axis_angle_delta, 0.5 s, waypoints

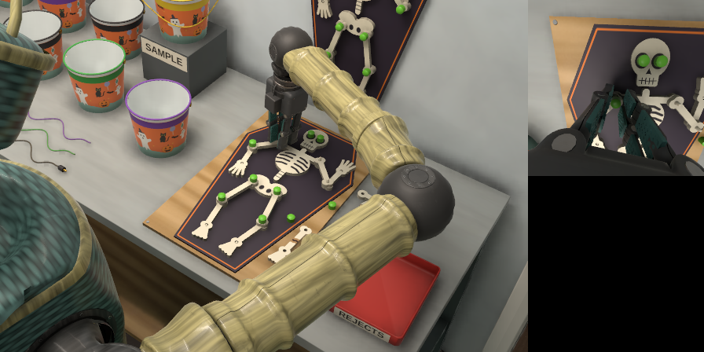R 786 158 44, -1 1 -100, -9 -100 0, 20. Camera -102 -589 1057, 53 47 -70, 70 -71 5

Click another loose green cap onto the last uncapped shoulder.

position: -0.1 0.0 1.1; rotation: -0.04 -0.99 0.16 0.2; gripper: 2.8
